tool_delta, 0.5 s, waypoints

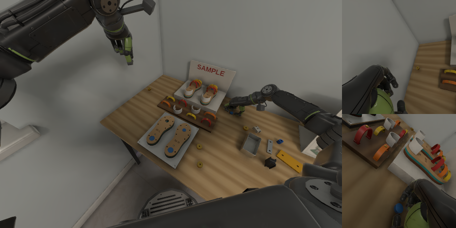R 376 537 473, 0 100 -1, -84 1 55, 17, tips 16 25 106, 17 70 108, 6 44 74, -10 40 66, -21 39 59. L -156 204 450, 0 100 0, 19 0 -98, 16, tips 17 -25 106, 17 -69 107, 6 -44 74, -10 -40 66, -21 -39 59. Base. Head -11 49. Camera 535, 0 75 66, 100 0 0

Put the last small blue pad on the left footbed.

R500500499500500500491t501505500i501492500m500500500r500500500l500500501 L500500500500500500501t499500500i500500500m500500500r500500500l500500500 B500500500
